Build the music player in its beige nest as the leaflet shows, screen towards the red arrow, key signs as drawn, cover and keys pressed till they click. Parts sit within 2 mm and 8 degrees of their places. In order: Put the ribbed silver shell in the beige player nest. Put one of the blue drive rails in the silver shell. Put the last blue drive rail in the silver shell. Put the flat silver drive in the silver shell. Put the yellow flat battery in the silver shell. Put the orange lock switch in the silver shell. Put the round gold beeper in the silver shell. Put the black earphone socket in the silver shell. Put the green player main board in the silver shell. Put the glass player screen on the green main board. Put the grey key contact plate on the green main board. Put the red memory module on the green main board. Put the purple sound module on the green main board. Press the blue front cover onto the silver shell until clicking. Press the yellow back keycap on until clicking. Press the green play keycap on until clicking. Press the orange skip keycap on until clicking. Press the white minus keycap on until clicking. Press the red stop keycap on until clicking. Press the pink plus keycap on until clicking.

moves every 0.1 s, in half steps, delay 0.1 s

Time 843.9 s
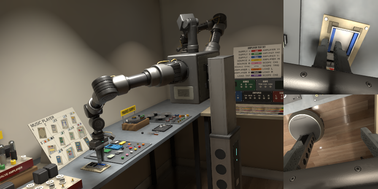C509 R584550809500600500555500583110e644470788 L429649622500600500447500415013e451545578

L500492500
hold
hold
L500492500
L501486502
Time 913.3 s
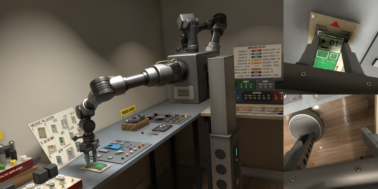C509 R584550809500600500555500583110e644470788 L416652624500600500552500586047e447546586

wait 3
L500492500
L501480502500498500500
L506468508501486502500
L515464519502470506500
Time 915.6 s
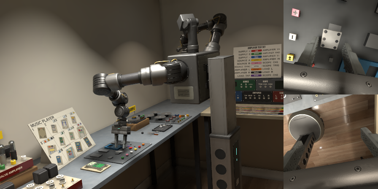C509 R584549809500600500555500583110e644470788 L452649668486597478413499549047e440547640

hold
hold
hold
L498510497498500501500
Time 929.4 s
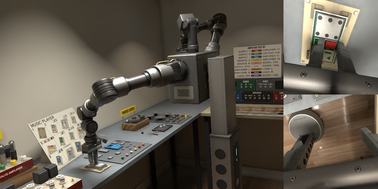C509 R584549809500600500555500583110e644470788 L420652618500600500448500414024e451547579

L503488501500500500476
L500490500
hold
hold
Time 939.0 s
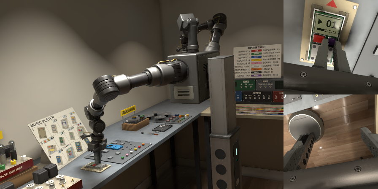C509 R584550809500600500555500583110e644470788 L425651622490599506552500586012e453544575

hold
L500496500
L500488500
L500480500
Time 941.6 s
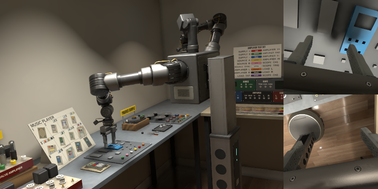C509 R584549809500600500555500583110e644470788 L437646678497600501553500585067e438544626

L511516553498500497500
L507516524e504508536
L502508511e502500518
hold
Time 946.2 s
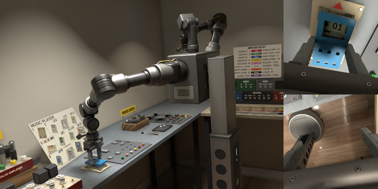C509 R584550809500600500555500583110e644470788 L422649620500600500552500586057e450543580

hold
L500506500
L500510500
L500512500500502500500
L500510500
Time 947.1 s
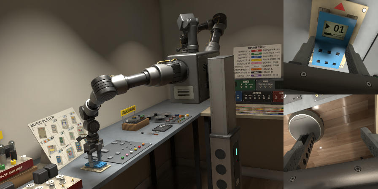C509 R584549809500600500555500583110e644470788 L422652620500600500552500585057e450544581

L502522499
hold
L500512500
L502504499
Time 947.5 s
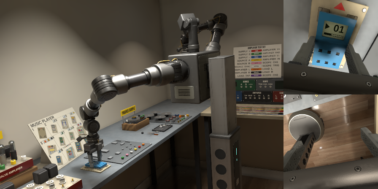C509 R585550809500600500555500583110e644470788 L422652620499600500552500585057e450544581

L502502499
hold
hold
L500502500500500500510
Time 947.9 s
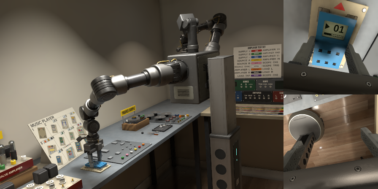C509 R584550809500600500555500583110e644470788 L422652620500600500552500585057e450544580

L500502500500500500506
hold
hold
hold
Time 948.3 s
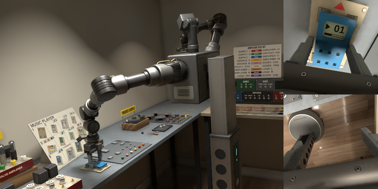C509 R584549809500600500555500583110e644470788 L422652620500600500552500585063e450544580

hold
L500490500
L501480502
L509468511
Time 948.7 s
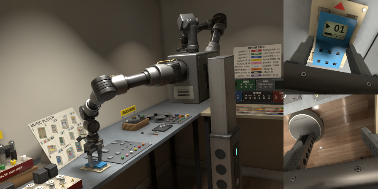C509 R584549809500600500555500583110e644470788 L422651620500600500552500585063e450544580

L523464521500500500460
L545474542500498500460
L566488564499498498462
L586496587
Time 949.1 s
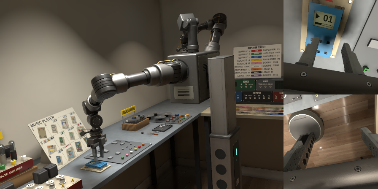C509 R584549809500600500555500583110e644470788 L428646625499600500551500586038e450542579

L596500595
L604500599
L605500601e464514594
L606500602e463516611
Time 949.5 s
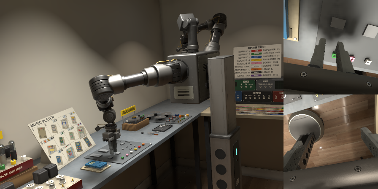C509 R584549809500600500555500583110e644470788 L447645643500600500551500586021e445544590

L604500599e467518625
L596500590e477518628
L582502577500498500500
L563508559
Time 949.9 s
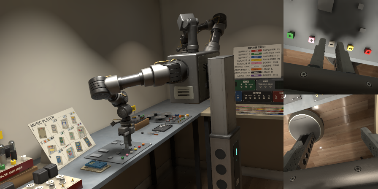C509 R584550809500600500555500583110e644470788 L467645662500600500552501586021e439547613

L541512540
L520512520
L509508506
L503504501
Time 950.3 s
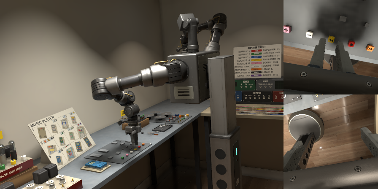C509 R584550809500600500555500583110e644470788 L475647669500600499551501586021e439551628

hold
hold
hold
L497510499
L497520499
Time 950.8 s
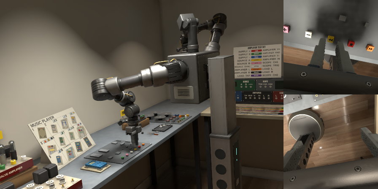C509 R584550809500600500555500583110e644470788 L475648669500600500551500586021e439552629

L499526498
L502522499
L500516500
L500510500
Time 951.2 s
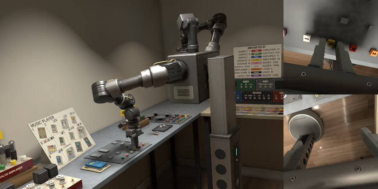C509 R584549809500600500555500583110e644470788 L475652669500600500551500586021e440555628

hold
hold
L500500500
L500500500500500500487
hold
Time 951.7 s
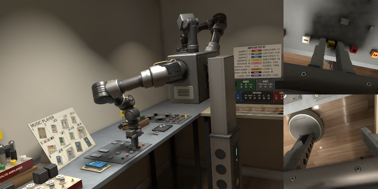C509 R584550809500600500555500583110e644470788 L475653669500600500551500586021e440556628

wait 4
L500500500500500500495
hold
hold
L500490500
L499480498
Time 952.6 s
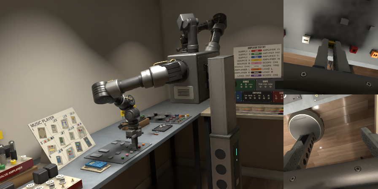C509 R584550809500600500555500583110e644470788 L475653669500600500551500586011e440556628

L492468491
L482464481
L464470459
L446480440
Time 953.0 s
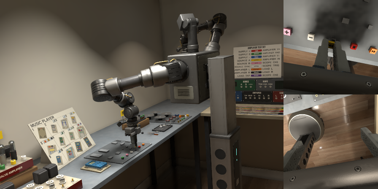C509 R584550809500600500555500583110e644470788 L473648667500600500551500586011e439552625

L429490422e511472387
L417496411e520472374
L415500408e528476379
L414500406
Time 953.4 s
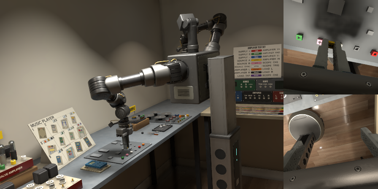C509 R584550809500600500555500583110e644470788 L460645654500600500551500586011e441546605

L415500408
L415500408500502500500
L415500408
L415500408
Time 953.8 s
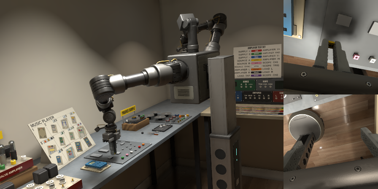C509 R584550809500600500555500583110e644470788 L443646636500600500551500586011e448544585

L423500417
L434500429
L450506447
L467510464e502496496
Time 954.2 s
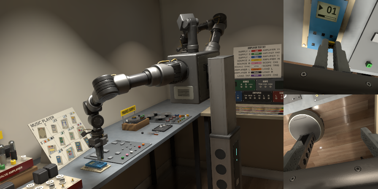C509 R584549809500600500555500583110e644470788 L428646619501600500552499586011e453543575

L482512481
L490506492
L499504498
hold
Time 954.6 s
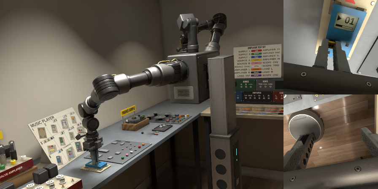C509 R584550809500600500555500583110e644470788 L423647614500600500552500586011e453543575

hold
hold
L501504502
L501508502
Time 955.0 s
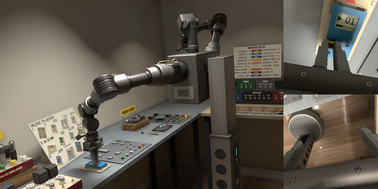C509 R584549809500600500555500583110e644470788 L423648614500600500552500586011e453543575

L501512502
L500514500
L500518500
L500524500
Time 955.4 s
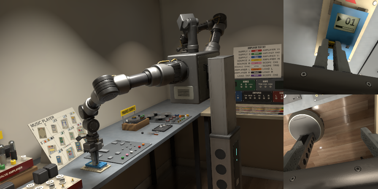C509 R584549809500600500555500583110e644470788 L423649614500600500552500586011e453544575

L500524500
hold
L500514500
L500504500
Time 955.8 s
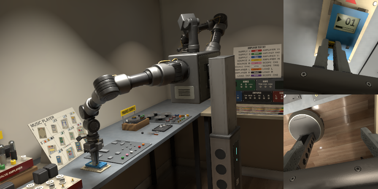C509 R585550809500600500555500583110e644470788 L423650614499600500551501586011e452544576

hold
L500504500
hold
hold
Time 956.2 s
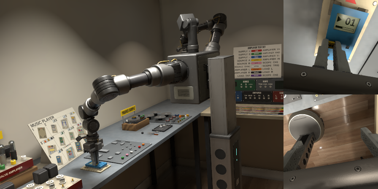C509 R584550809500600500555500583110e644470788 L423650614500600500552500586011e453544576

hold
L500500500
hold
hold
hold
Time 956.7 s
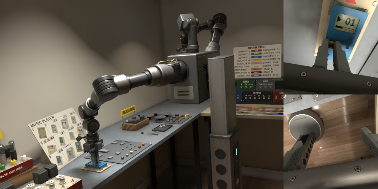C509 R584549809500600500555500583110e644470788 L423650614500600500552500586011e453544575

L500502500500500500510
L500502500500500500505
hold
hold
hold
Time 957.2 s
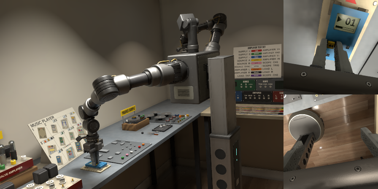C509 R584549809500600500555500583110e644470788 L423650614500600500552500586016e453544576

L500498500
hold
hold
hold
L500492500
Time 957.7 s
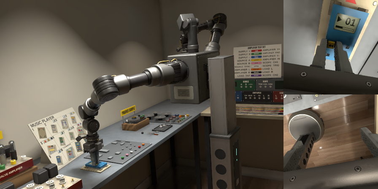C509 R584549809500600500555500583110e644470788 L423650614500600500552500586016e453544575

L501484502500498500500
L506478506500486500500
L515480512500472500505
L530486523500452500500
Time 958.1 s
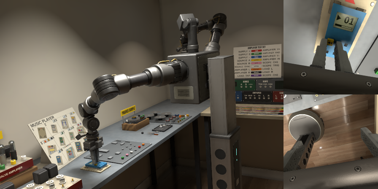C509 R584549809500600500555500583110e644470788 L424647615500600500547500589016e453543575

L545494532500436500500
L556500542500428500500
L563500547500428500500
L568500551500426500500
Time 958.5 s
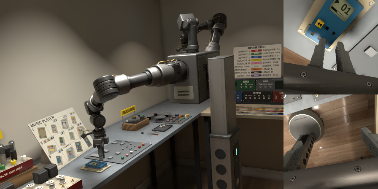C509 R584549809500600500555500583110e644470788 L433645622500600500506500600021e453544574

L570500555500424500500e483504525
L569500553500426500500
L566500552500426500500
L561500546501426497500
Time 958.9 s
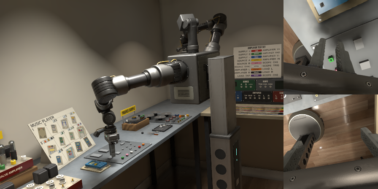C509 R584550809500600500555500583110e644470788 L446645632499600500458500591021e451545579

L555502540501426497500
L540506531502434499500
L528512520500444500500
L514512510500464500500
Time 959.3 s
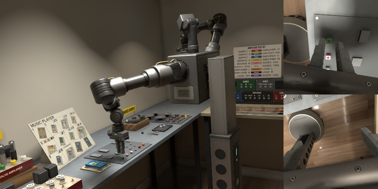C509 R584550809500600500555500583110e644470787 L456646639500600500421500562021e447548586

L506508506500482500500
L501504502500494500500
hold
hold
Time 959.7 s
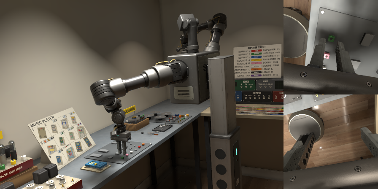C509 R584549809500600500555500583110e644470787 L457648640500600500414500551021e447550588

L499512498
L499522498500502500500e499506506
L499526498
L500520500
L500516500
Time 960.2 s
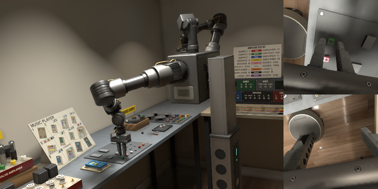C509 R584549809500600500555500583110e644470788 L457651640500600500414500552021e447551589

L501510502
hold
hold
L500500500500500500487
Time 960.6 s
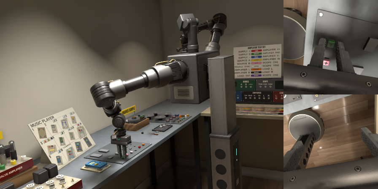C509 R584550809500600500555500583110e644470788 L457653640500600500415500552021e447552589

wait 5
L500500500500500500492
hold
hold
hold
L500490500
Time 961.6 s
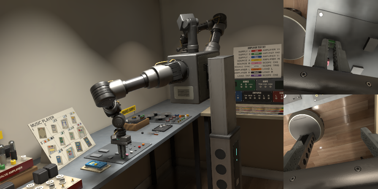C509 R584550809500600500555500583110e644470788 L457653640500600500415500552011e447552589

L498480497
L486468490
L467464476
L433470453
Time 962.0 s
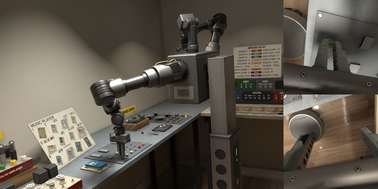C509 R584550809500600500555500583110e644470788 L454648638500600500415500552011e448549586

L404480432
L388492421
L389498423e518482466
L410506437
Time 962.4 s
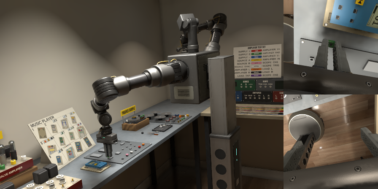C509 R584549809500600500555500583110e644470788 L437646626500600500415500552011e452546577

L438510457
L468510478
L486508490
hold
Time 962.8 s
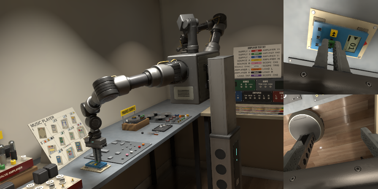C509 R584549809500600500555500583110e644470787 L426647618500600500415500552011e453545575

hold
hold
L501504502
L501508502
L501512502
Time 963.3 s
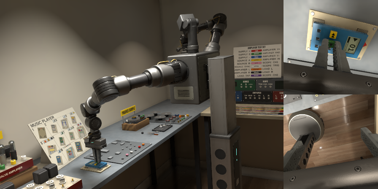C509 R584550809500600500555500583110e644470787 L426648618500600500415500552011e453545575

L500514500
L500518500
L500524500
L500524500
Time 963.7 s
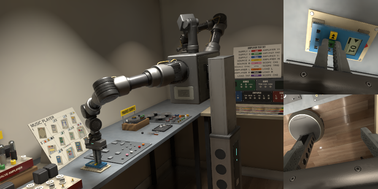C509 R584550809500600500555500583110e644470787 L426650618500600500414500552011e452546576

hold
L502514499
L502506499
L502504499
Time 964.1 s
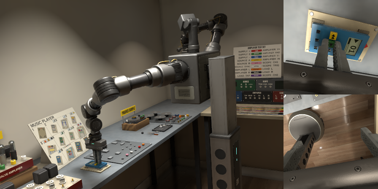C509 R585550809500600500555500583110e644470788 L426650618499600500414499552011e452546576

hold
hold
L500504500
hold
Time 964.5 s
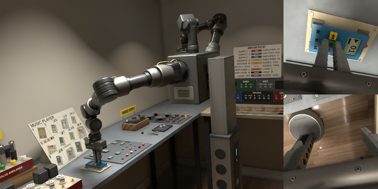C509 R584550809500600500555500583110e644470787 L426650618500600500414500552011e452546576

L500500500
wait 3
L500500500500500500510
L500500500500500500505
hold
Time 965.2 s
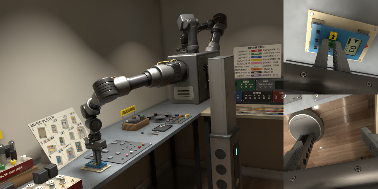C509 R584549809500600500555500583110e644470787 L426650618500600500415500552011e452546576

hold
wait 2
L500492500
L501484502
L509478511
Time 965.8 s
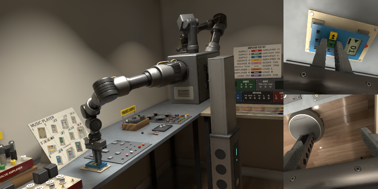C509 R584549809500600500555500583110e644470787 L426649618500600500415500552016e453546576

L520480523500500500505
L539486544
L555496564
L574500586
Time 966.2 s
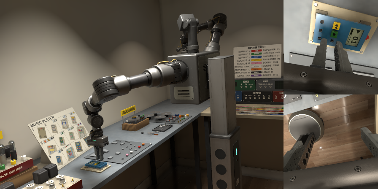C509 R584549809500600500555500583110e644470787 L431645624500600500414500552021e451545578

L581500597e467510563
L587500603e462512580
L588500605e459510594
L590500603
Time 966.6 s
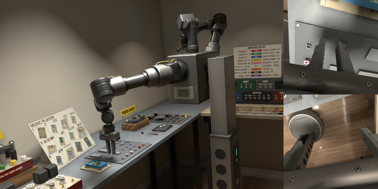C509 R584549809500600500555500583110e644470788 L444645640499600500415500552021e446547588

L587498603
L587500603
L587500603
L588500605e490504658
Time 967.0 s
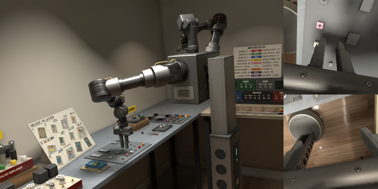C509 R584549809500600500555500583110e644470787 L462645660500600500415500552021e440551611

L587500603e500494663
L579500594e510492649
L570500581
L553506558
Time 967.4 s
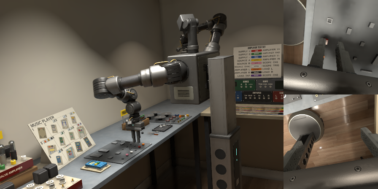C509 R584550809500600500555500583110e644470787 L479646680500600500415500552021e440551641

L535512539
L517512518
L506508508
L501504502
